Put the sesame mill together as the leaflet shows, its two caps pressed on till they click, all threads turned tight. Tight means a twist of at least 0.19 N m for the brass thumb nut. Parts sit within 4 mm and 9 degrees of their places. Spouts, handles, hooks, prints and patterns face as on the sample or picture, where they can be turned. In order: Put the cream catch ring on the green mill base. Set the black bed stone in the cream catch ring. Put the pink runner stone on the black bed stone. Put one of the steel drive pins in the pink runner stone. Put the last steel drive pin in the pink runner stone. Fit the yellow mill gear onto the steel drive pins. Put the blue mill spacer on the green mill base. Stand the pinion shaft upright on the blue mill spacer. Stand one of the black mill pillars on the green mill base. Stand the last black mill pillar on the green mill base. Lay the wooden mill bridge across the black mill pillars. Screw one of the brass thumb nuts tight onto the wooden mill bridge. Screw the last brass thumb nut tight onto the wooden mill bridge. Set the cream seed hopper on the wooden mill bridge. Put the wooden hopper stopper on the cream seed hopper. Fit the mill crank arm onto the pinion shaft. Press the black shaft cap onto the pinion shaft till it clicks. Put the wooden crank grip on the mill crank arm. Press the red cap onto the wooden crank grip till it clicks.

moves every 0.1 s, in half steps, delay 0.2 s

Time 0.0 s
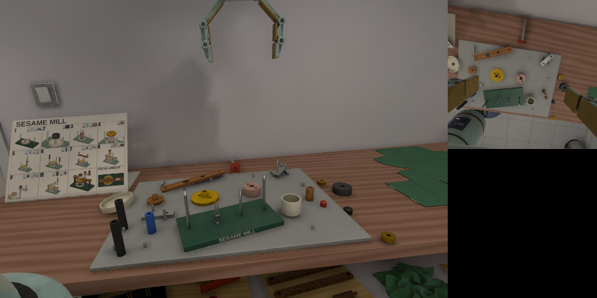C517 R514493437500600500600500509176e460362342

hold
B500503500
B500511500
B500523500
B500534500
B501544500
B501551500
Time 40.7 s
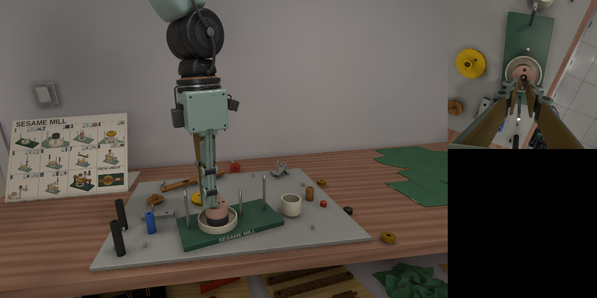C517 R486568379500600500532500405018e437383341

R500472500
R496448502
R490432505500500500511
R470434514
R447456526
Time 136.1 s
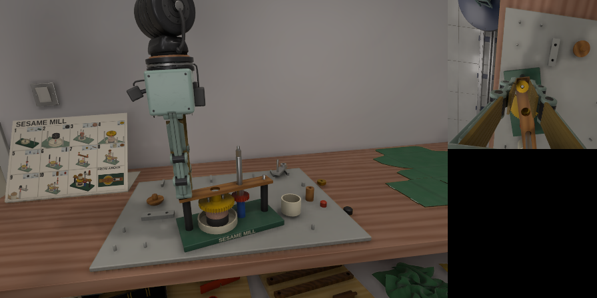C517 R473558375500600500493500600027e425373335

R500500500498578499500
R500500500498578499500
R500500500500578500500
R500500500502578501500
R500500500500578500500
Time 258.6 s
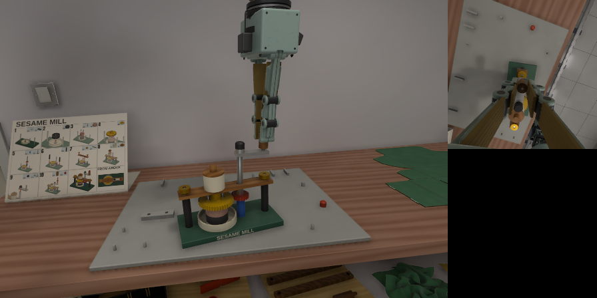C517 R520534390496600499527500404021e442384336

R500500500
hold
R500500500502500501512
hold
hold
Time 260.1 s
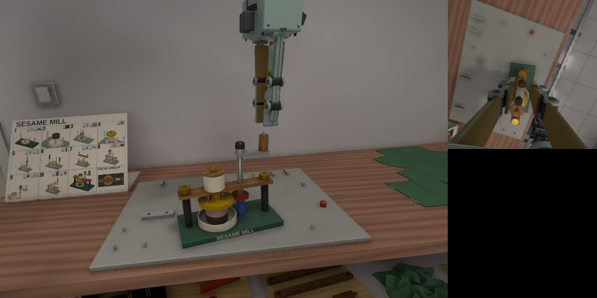C517 R523524391496600500527501404033e440382334

R573572513
R572582511501500496500
R568586513
R566588512
R563590509502500494500
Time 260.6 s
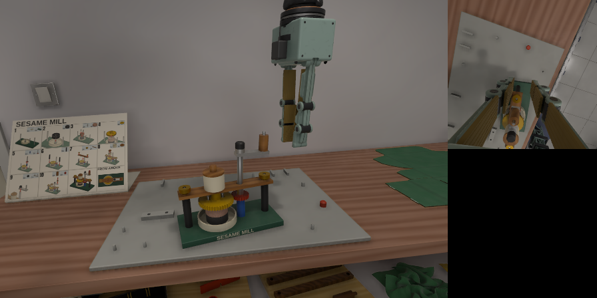C517 R541540394496600499527500404039e455395340

R560592509
R555588510504500493500
R546582508
R533568504
R525554505
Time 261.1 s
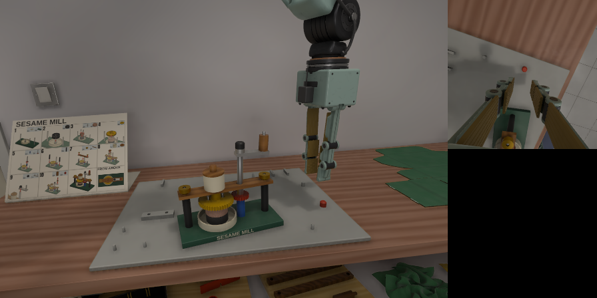C517 R557564397497600500527500404039e471415346

R513540503
R506524500501500496500
R501510498
R500502500
hold
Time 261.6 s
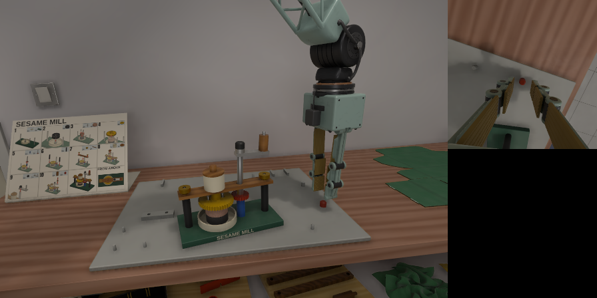C517 R561575397499600500527500404039e477425348

hold
R500510500498502499500
R500520500
R500532503
R500534500501500498500
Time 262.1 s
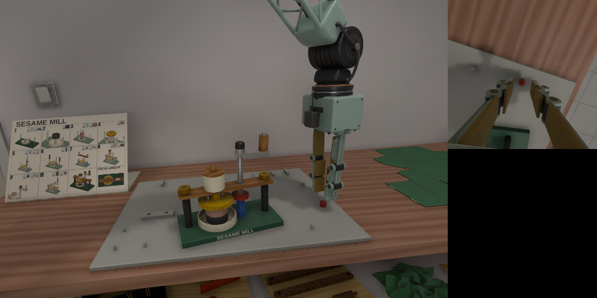C517 R561577397500600500526500403039e477425349

R500530500
R500520500
hold
hold
R500498500500500500473
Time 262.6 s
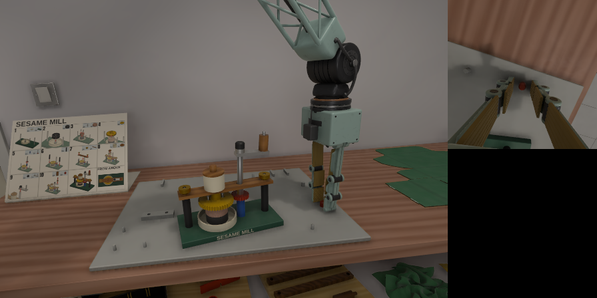C517 R561584397500600500526500403039e479428350

hold
hold
hold
hold
hold
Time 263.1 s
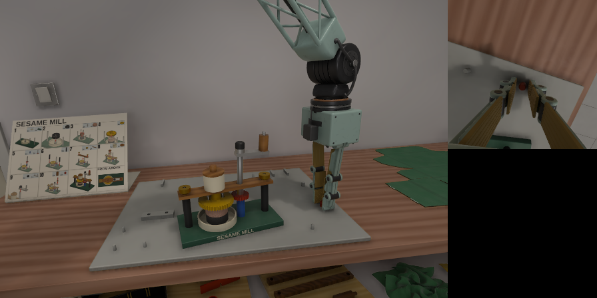C517 R561584397500600500526500403021e479429350

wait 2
R500498500
R500490500
R500476500
R496454499
R491434498
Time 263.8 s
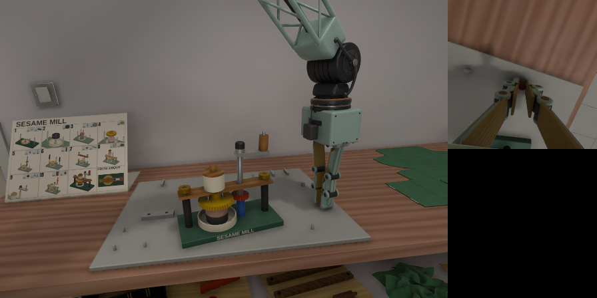C517 R561583397500600500526500403015e479428350

R481416497500498503500
R470408495499498504500
R460408495498500506500
R454412492
R447416491
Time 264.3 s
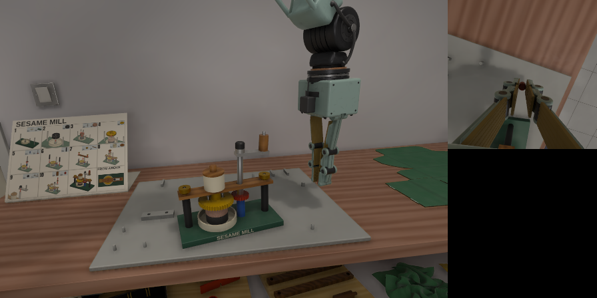C517 R557565397500600501527501404015e472416346

R442418490498500506500
R438418489
R437424488
R435426490498500506500
R435432490
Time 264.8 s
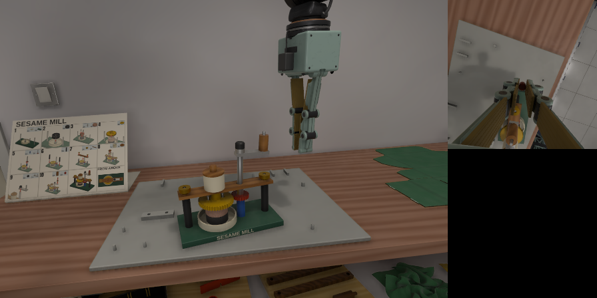C517 R543541395499600500526501404015e457397341

R442446490
R454458492498500506500
R467474496
R479486497
R490496499
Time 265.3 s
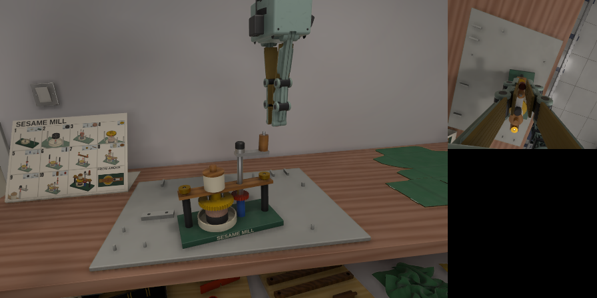C517 R527525392498600500526500404015e442384335

hold
hold
hold
hold
R493502496
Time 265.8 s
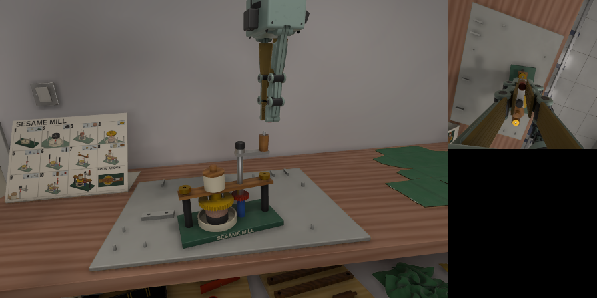C517 R524523392496600499526500404015e441383335

R487508494
R484514491
R485520493
R490518497
R497516500
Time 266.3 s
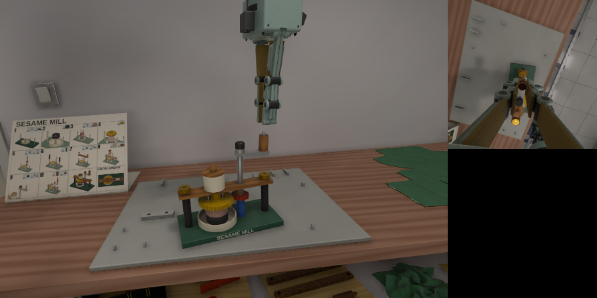C517 R522524391496600499526500404015e440382334

R500512500
R500510500
hold
hold
hold
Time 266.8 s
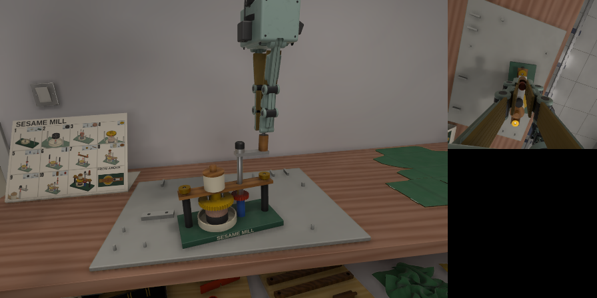C517 R521528390496600499526500404015e440382335

R500502500
R501504498500500500512
hold
hold
hold
hold
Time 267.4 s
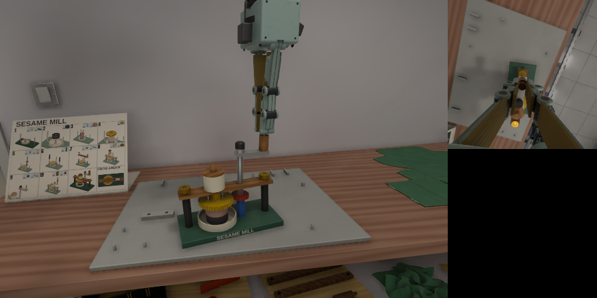C517 R521529390496600499526500404016e441383335

hold
R500498500
R500488500
R498478499
R497472495508500499500
R498474490518498500540
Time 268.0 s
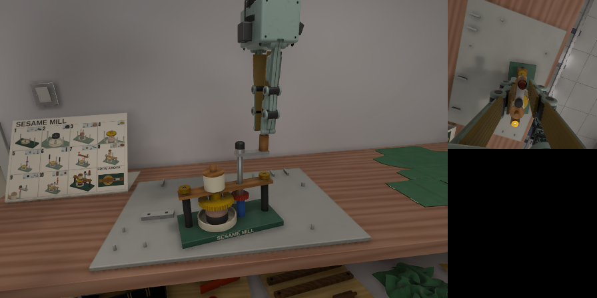C517 R521528390496600499526500404028e440382335

R499482483525498505540
R503492484526498509540
R509502484529498512540
R508504481534496516540
R510506479535496517500
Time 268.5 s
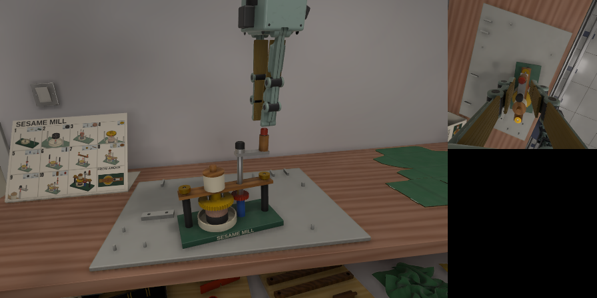C517 R520523388493599514528516405042e438377326

R511510481537496515500
R508510481537496515500
R510512482537498515500
R509512484537498515500
R507514485537496515500
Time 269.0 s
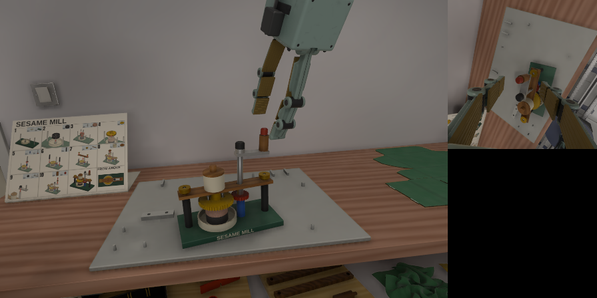C517 R522525382480588543527548416082e450381313

R507516485537496515500
R507518485535498514500
R506518487536498513500
R505518488538498514500
R505520488537498515500
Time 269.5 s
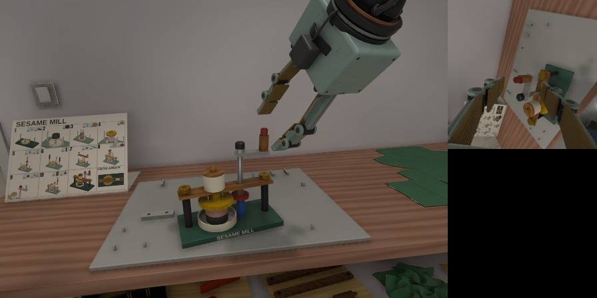C517 R525528378469566568521575437082e466392303

R503520490537498515500
R504522493538498514500
R502524494538498514500
R501522496535498514500
R500522497534498513500
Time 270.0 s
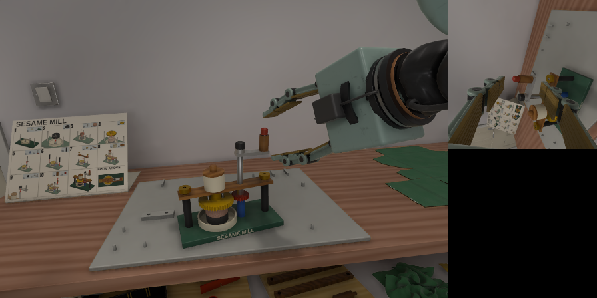C517 R526533376461536585512593466081e485411295

R500520497532500512500
R500516497525500511500
R498510499518500507500
R499508502512500505500
hold
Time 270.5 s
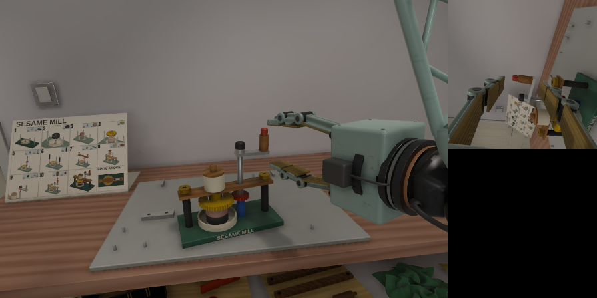C517 R527538374458506591502600494081e500432292

hold
hold
R496500507
R491500516
R486500532
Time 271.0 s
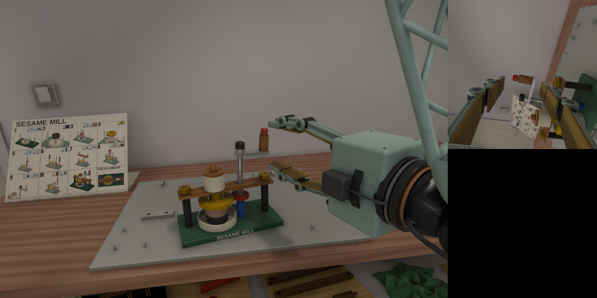C517 R526539375458501591500600499081e502437292

R482502540
R480502538
R483500533
R491500523
R494500516500500500473
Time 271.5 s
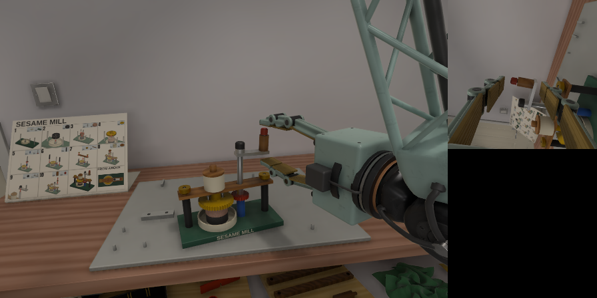C517 R523539383458501591500600499081e501436299

R496500507
R496500505
hold
hold
R498498499
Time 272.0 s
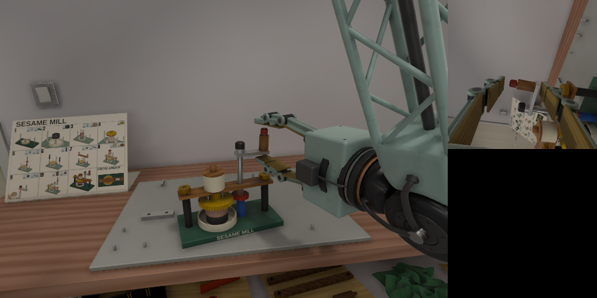C517 R521539387458501591500600499081e500435301

R497498500500500497500
R497496500
R500496500501500498497
R500496500
R500496500
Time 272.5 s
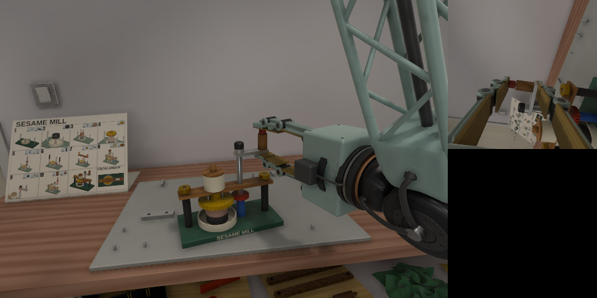C517 R520539387458501591502600499059e500434301

hold
hold
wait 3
R500502500
R500506500500500500523
hold
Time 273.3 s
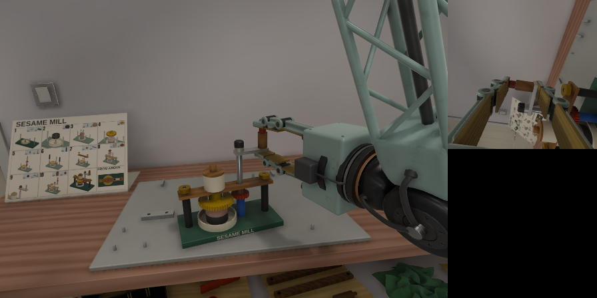C517 R520538387458501591502600500059e499434301

hold
hold
hold
hold
R501500498
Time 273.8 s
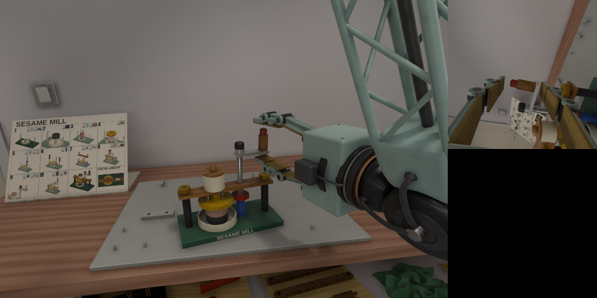C517 R520539387458501591502600500082e500434301

R504500493
R508500481
R517500465
R524500450
R528498442
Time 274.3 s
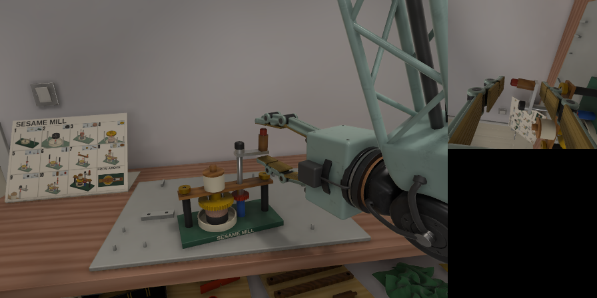C517 R522539384458501591502600500082e500435300

R526498441
R522500450
R518500460
R512500476
R507500485
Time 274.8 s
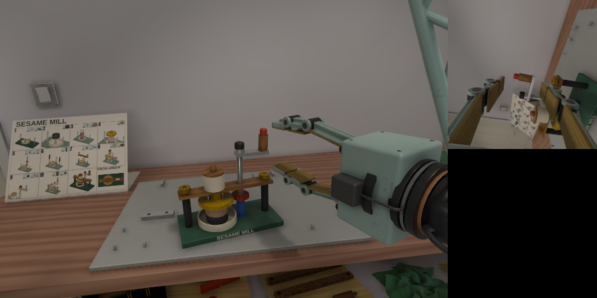C517 R528539369458501591502600500082e502436289

R502500494
hold
hold
hold
hold
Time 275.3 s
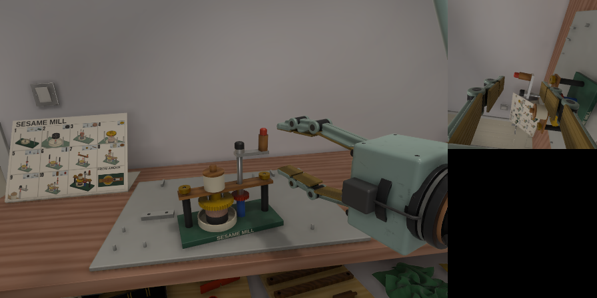C517 R530539366458501591502600500082e503437287

hold
hold
hold
hold
hold
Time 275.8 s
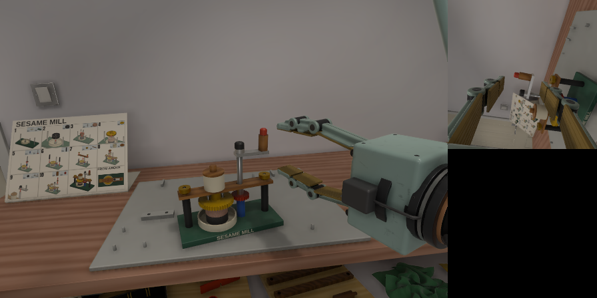C517 R530539366458501591502600500082e503437287

done
